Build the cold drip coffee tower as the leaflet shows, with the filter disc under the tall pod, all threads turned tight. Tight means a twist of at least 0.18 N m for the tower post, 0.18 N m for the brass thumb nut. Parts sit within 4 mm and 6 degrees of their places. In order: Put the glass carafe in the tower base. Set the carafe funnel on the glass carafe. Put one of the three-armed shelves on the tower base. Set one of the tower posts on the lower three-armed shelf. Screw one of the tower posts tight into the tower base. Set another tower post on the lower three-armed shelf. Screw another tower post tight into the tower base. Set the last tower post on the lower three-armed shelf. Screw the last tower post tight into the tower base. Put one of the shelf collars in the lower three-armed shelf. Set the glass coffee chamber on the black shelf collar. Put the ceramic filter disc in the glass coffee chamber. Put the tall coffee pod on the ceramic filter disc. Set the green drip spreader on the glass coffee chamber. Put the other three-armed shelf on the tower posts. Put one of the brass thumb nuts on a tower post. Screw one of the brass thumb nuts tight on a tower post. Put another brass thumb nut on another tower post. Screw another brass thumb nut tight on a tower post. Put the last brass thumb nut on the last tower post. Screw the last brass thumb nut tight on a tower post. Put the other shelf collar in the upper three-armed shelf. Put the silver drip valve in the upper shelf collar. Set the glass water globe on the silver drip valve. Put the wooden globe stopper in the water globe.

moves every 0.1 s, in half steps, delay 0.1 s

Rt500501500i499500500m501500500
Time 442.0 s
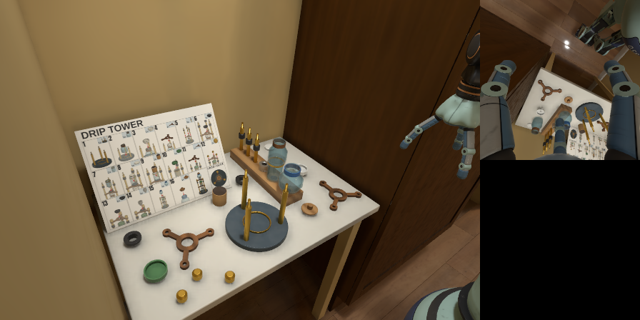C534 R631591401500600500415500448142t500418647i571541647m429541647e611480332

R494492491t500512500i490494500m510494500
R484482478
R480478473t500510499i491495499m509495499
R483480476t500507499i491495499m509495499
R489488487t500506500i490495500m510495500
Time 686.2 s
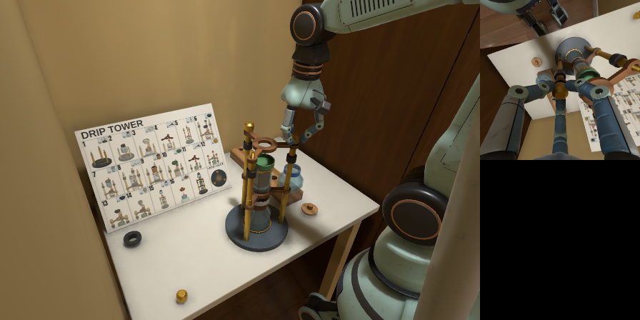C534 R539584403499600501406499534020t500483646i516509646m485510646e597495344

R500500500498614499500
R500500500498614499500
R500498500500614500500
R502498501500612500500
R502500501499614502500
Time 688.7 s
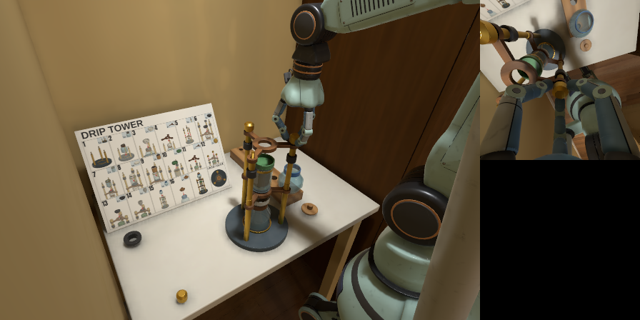C534 R539584403498600500598502483027t500478647i518511646m481511646e597495344

R500500500501386498500t500499500i502500500m499500500
R500500500500382500500t500499500
R500500500500386500500t500499500
R500500500502386501500t500499500i501501500
R500500500500384500500
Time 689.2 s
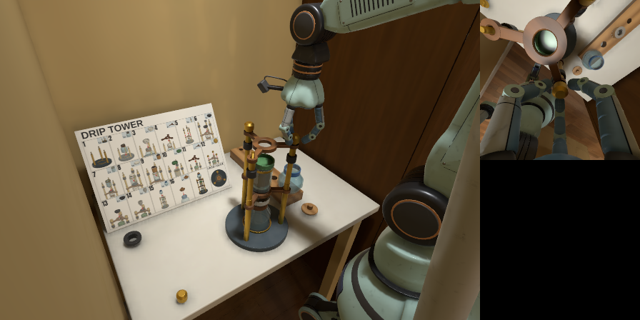C534 R539584403499600500561500579030t500477647i520511646m480511646e597495344

R502500501500386500500
R500500500500384500500
R500500500500386500500
R500500500500384500500
R500500500500382500500
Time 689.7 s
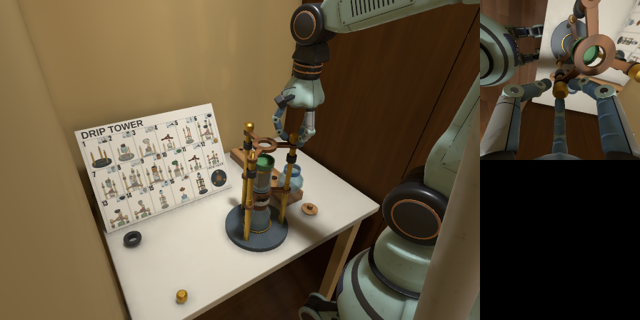C534 R539584403499600500458500591031t500476647i521512646m480511646e597495344

R500500500502384501500
R500500500502384501500
R500500500501382498500
R500500500501386498500
R500502500500386500500
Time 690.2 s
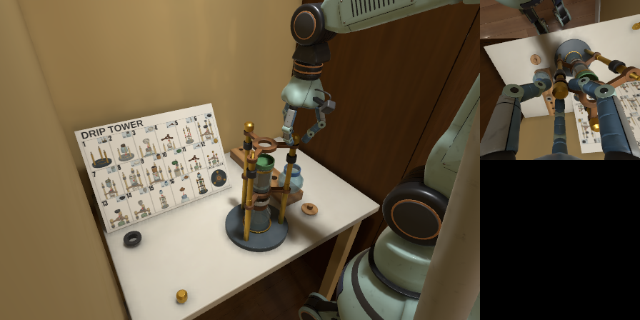C534 R539584403499600500400499502031t500476647i521512646m480511646e597495344

R500500500500386500500
R500500500500386500500
R500500500502384501500
R500500500502384501500
R500500500501384498500
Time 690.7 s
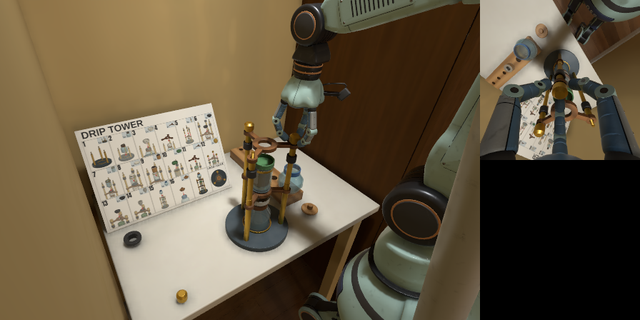C534 R539584403498600500452499412031t500476647i521512646m480511646e597495343

R500500500501384498500
R500500500500384500500
R500500500502392501500
R500500500502434501500
R500500500500476500500
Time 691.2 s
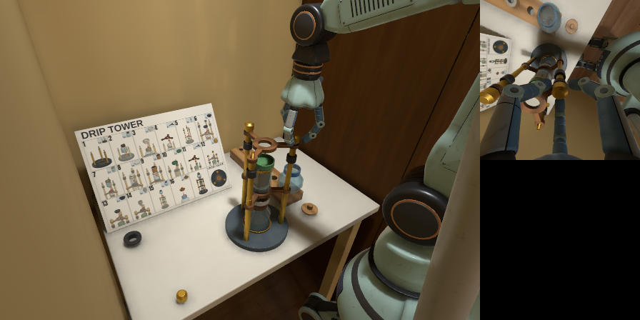C534 R539584403499600500553501415031t500476647i521512646m480511646e597495344

hold
hold
R500500500500506500500t500505500i497498500m503499500
R500500500500510500500
R500500500500514500500t500505500i497498500m503499501
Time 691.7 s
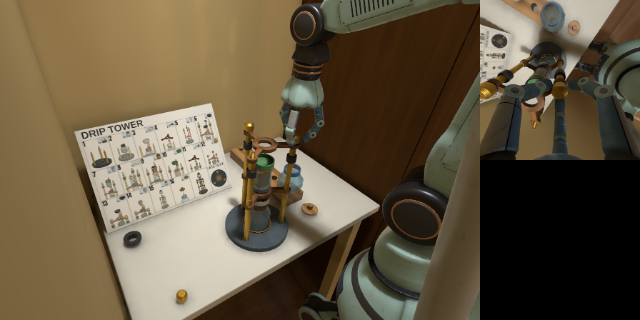C534 R539584403499600500552501415028t500479647i519511646m481511646e597495344

R500500500500520500500i496498500m503498501
R500500500500532500500t500499500m503498501
R501500498500546500500t500499500i496498500m505497500
R500500500500574500500t500505498i497498498m504497497
R500500500500600500500t500511496i491495495m510494494
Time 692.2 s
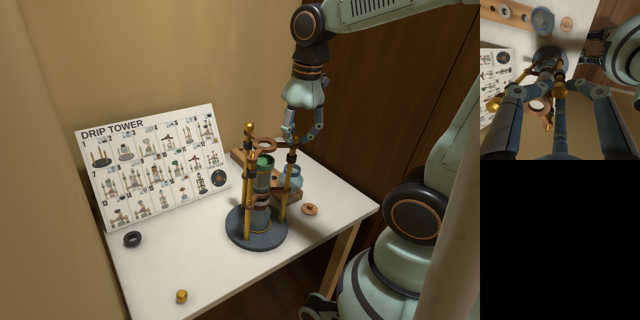C534 R539584403499600500512501401022t500480647i516509647m484510648e597495344

R500500500499610502500t500514494i486493492m514490491
R500500500499612502500t500514494i484492492m515489491
R500500500498614499500i485492492
R500500500498612499500m515489491
R500500500500614500500
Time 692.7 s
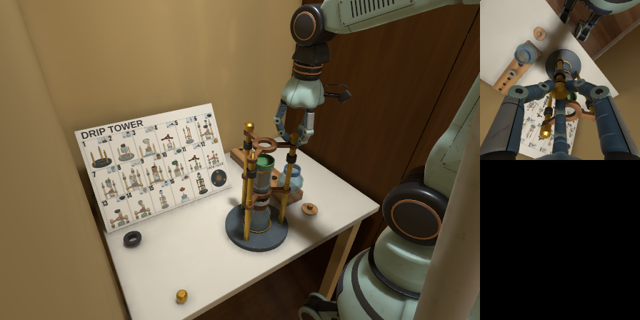C534 R539585403499600500426499433020t500482646i515509646m485510646e597495344

R500498500500614500500
R500498500499614502500
R500500500499614502500
R500500500500614500500
R500500500498612499500
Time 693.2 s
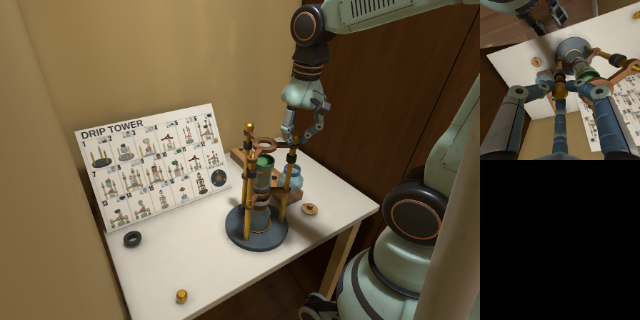C534 R539585403499600501406499534020t500482646i515509646m485510646e597495344

R502498501497612500500
R502498501499614502500
R500500500500614500500
R500500500500612500500
R500498500500612500500
